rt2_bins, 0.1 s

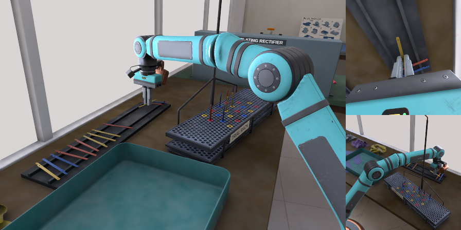R 1014 -73 41, 0 0 -100, 98 21 0, 7. Base. Camera 189 600 438, 65 -65 -39, -70 -72 2

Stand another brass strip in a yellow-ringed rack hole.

0 128 128 128 128 128 87 243 128 128 128
